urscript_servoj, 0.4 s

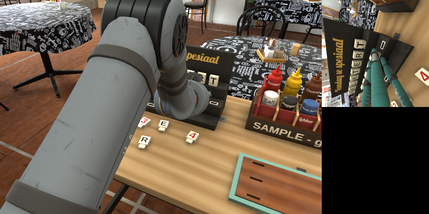R joints 57 -61 55 97 15 -39 39, 799 -98 90, 88 2 -48, -23 -86 -46, 35. Torso joints 712. Base. Camera 153 -252 511, 74 35 -58, 43 -90 1
servoj([0.9895, -1.0606, 0.9685, 1.6950, 0.2571, -0.6856, 0.6806])
rq_move(185)
set_torso([0.712])
set_base([0.000, 0.000, 0.0000])

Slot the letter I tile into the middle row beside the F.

servoj([0.9863, -1.0557, 0.9641, 1.6946, 0.2488, -0.6693, 0.6790])
rq_move(154)
